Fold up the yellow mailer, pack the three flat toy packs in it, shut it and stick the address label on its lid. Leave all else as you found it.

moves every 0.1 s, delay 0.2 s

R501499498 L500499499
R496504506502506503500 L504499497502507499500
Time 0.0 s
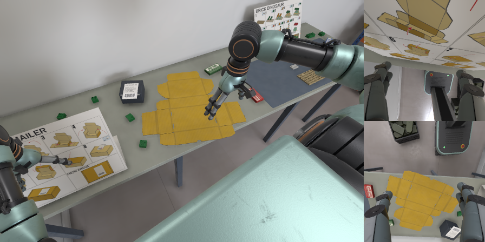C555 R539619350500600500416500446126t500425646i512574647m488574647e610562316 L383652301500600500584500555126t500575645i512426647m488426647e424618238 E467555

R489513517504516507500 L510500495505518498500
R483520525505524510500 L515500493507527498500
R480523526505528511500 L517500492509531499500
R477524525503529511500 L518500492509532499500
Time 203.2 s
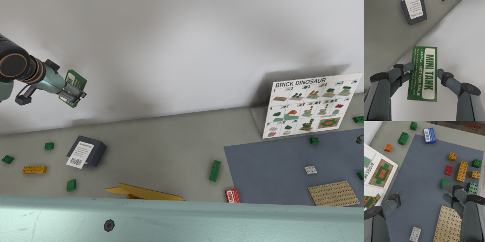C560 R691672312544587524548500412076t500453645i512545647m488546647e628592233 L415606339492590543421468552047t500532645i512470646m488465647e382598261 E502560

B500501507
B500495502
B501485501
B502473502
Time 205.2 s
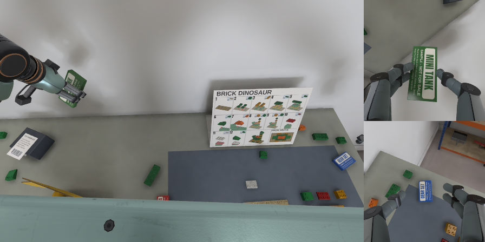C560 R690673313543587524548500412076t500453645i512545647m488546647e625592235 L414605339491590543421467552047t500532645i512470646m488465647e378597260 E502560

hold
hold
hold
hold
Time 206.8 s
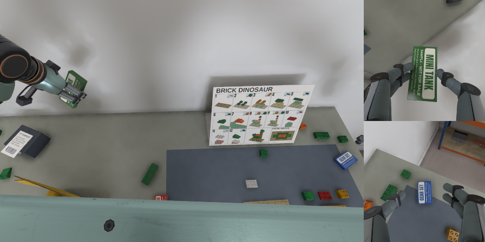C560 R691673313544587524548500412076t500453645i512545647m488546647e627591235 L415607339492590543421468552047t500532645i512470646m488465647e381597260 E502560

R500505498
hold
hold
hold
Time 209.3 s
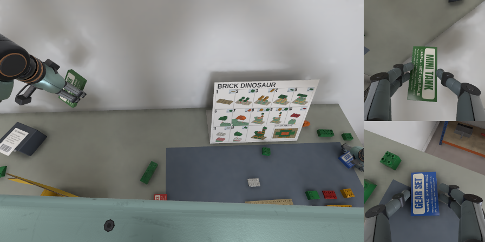C560 R692695313544587524548500412055t500464645i512535647m488537647e616603252 L415606339492590543421468552047t500532645i512470646m488465647e381598260 E502560

Rt500499500i500495500m500499500
Rt500499500i500495500
Ri500495500
Ri500495500
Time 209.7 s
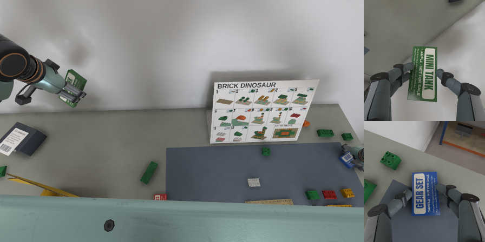C560 R692695313544587524548500412051t500465645i512529647m488536647e616603252 L415606339492590543421468552047t500532645i512470646m488465647e381598260 E502560

Rt500503500i500498500m500498500
Rt500507499i500495499m500495499
Rt500511498i500492498m500492499
Rt500512498i500491498m500492499
Ri500489497m500491498
Rt500512498m500491499
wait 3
R500497499
R500489499
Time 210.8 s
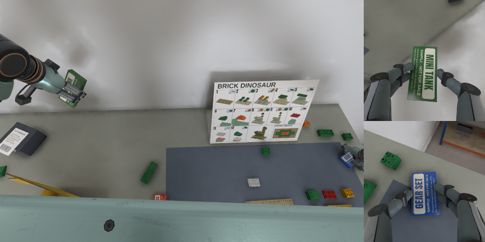C560 R692695313544586524548500412047t500467645i512528647m488534647e616603252 L415606339492590543421468552047t500532645i512470646m488465647e381598260 E502560

R499479499
R496470496t500510497i500491498m500492498
R492461494
R485456490500500502500t500510498
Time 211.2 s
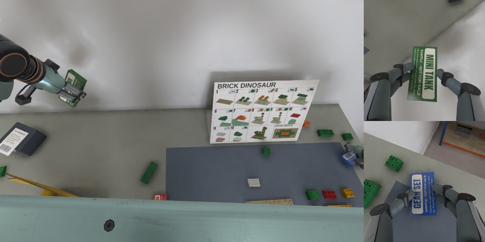C560 R691685312544586524548500412039t500471645i512524646m488530646e620601243 L415606339492590543421468552047t500532645i512470646m488465647e381598260 E502560

R478453487499500503500m500493499
R476462487498500503500
R479476490498500503500
R483484491499500503500
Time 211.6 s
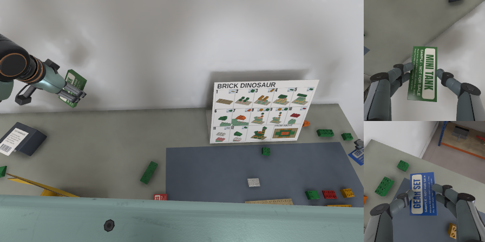C560 R683670309542588523548500412039t500471645i512524646m488529646e631585229 L414605339492590543421468552047t500532645i512470646m488465647e381598261 E502560

R486486491499500502500
R487485490499500502500t500510497m500494499
R488489492t500507498i500494499m500496499
R491494496
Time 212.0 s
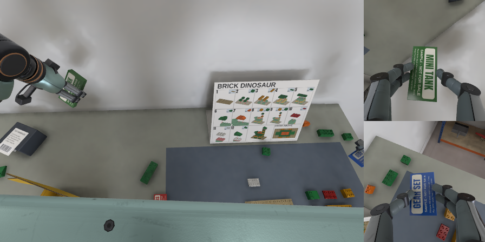C560 R677665305540589522548500412039t500471645i512524646m488529646e638566229 L414606339492590543421468552047t500532645i512470646m488465647e381598260 E502560

hold
R500498499500500501500
hold
hold
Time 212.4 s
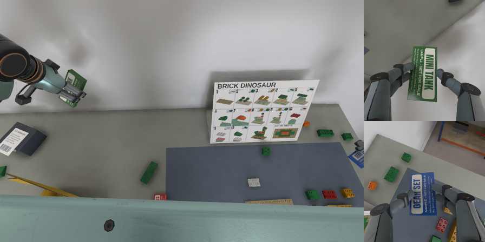C560 R675664304538590521548500412039t500471645i512524646m488530646e640557234 L415606339492590543421468552047t500532645i512470646m488465647e381598260 E502560

hold
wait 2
R499497499
hold
hold
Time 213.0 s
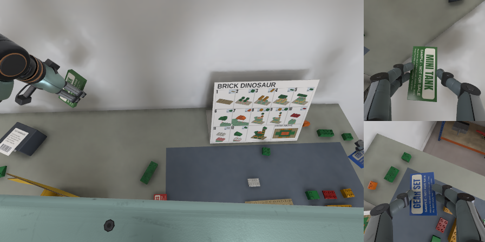C560 R675663304538590521548500412039t500471645i512524646m488530646e640557235 L414606339492590543421468552047t500532645i512470646m488465647e381598260 E502560

hold
R501505499501500498500 Li500508498m500513497
R501512501502500497500
R499518502502500497500
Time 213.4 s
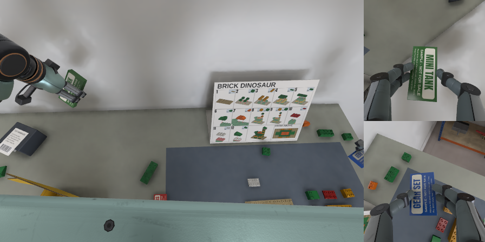C560 R676664304539589521548500412039t500471645i512524646m488530646e639560232 L415606339492590543421468552047t500532645i512471646m488465647e381598260 E502560

R501517503502500496500
R500519504502500496500
R500528503
R499539500
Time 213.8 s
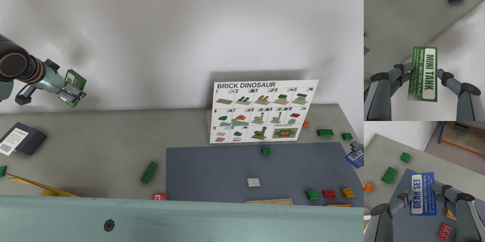C560 R676671306543587523548500412039t500471645i512524646m488530646e632582226 L414605339492590543421468552047t500533645i512471646m488466646e381598261 E502560

R499542499
R499539499t500509498i500493498m500494499
R499527499t500510497i500492498
R499517499m500493499
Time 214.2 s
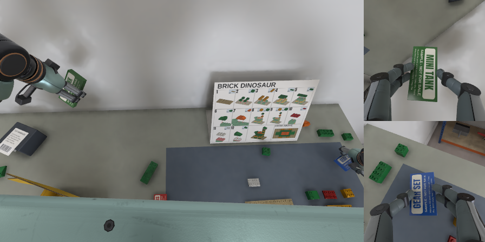C560 R676688306544587524548500412039t500471645i512524646m488530646e621600229 L414606339492590543421468552047t500533645i512471646m488466646e381598260 E502560

R500508499t500509498i500493498m500494499
R499504499t500507498i500494498m500496499
hold
Rm500495499
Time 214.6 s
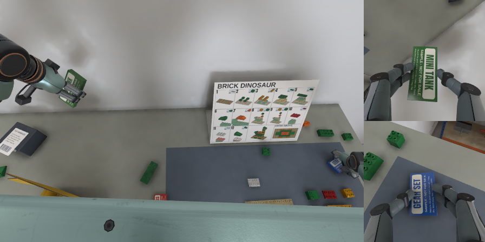C560 R676693306544587524548500412039t500471645i512524646m488530646e618604231 L415606339492590543421468552047t500533645i512471646m488466646e381598260 E502560

R500501499t500508498i500493498m500494499
Rt500510498i500492498m500493499
Ri500491498
R500499499500500500500
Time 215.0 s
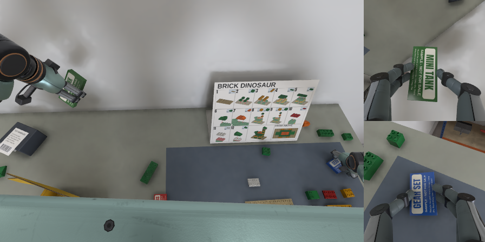C560 R676694306544586524548500412039t500471645i512524646m488530646e618604231 L415606339492590543421468552047t500533645i512471646m488466646e381598261 E502560

hold
hold
hold
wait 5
Rt500508498i500494499m500495499
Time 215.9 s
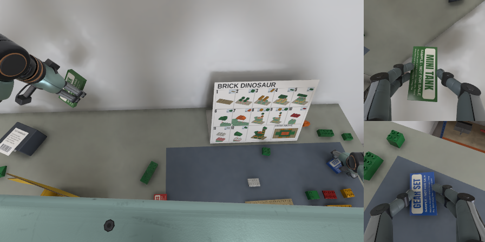C560 R676693306544587524548500412039t500471645i512524647m488530646e618604231 L415606339492590543421468552047t500533645i512471646m488466646e381598260 E502560

Rt500499500i500503500m500502500
Rt500489500i500514500m500510500
Rt500486500i500518500m500512500
Rt500485500
hold
Rt500497500
hold
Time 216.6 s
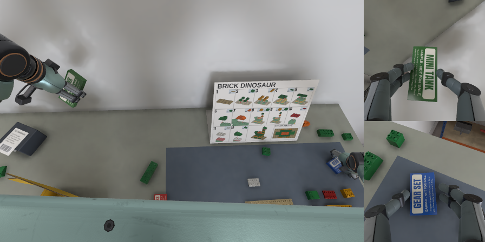C560 R676694306544587524548500412067t500456645i512541647m488541647e618604231 L415606339492590543421468552047t500533645i512471646m488466646e381598260 E502560

Rt500501500
hold
R500498499498500503500
R501498499495500509500
R503497500491500515500
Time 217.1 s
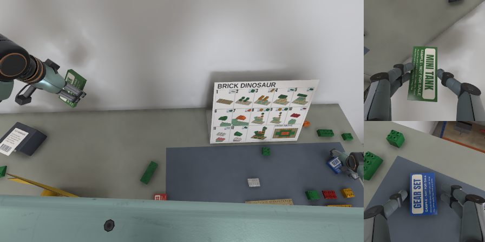C560 R676694306541588522548500412068t500456645i512542647m488542647e618604231 L415606339492590543421468552047t500533645i512471646m488466646e381598261 E502560

R504498501489500520500
R502498502491500518500
hold
R498499499498500502500
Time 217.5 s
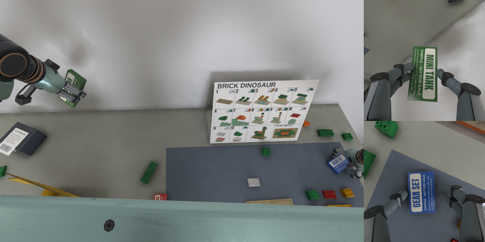C560 R677693306518598511548500412068t500456645i512542647m488542646e619602244 L414606339492590543421468552047t500533645i512471646m488466646e381598260 E502560

hold
R500498498500500500500
R500499499
hold
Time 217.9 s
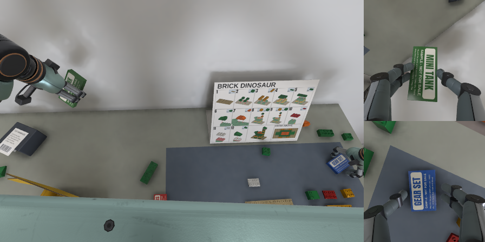C560 R677693306518598510548500412068t500456645i512542647m488542647e619601246 L415605339492590543421468552047t500533645i512471646m488466646e381598260 E502560

R500501501499500502500t500502500i500499500m500499500
R502503502497500506500t500506500i500496500m500496500
R501504503496500507500t500502500i500499500m500499500
R498504502t500506500i500495500m500495500
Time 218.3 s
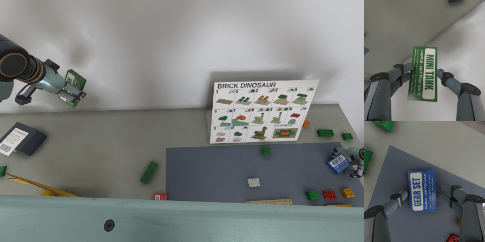C560 R677694307514599508548500412066t500458645i512541647m488541647e618601252 L415606339492590543421468552047t500533645i512471646m488466646e381598261 E502560

R498502499499500501500t500499500i500499500m500499500
Rt500499500
Rt500498500
Rm500501500
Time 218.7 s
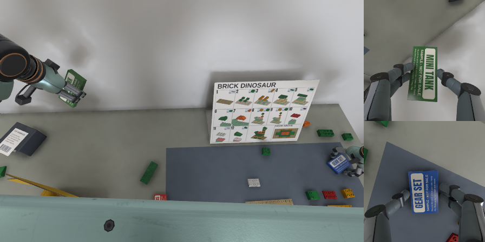C560 R677696307510599506548500412061t500460645i512538647m488538646e617599258 L415606339492590543421468552047t500533645i512471646m488466646e381598260 E502560

hold
hold
hold
R500499500
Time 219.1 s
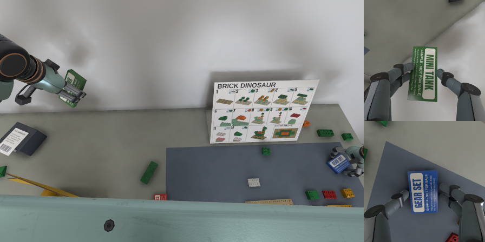C560 R677696307511599506548500412062t500460645i512539647m488539646e617600258 L415606339492590543421468552047t500533645i512471646m488466646e381598260 E502560

hold
R499499500
hold
hold
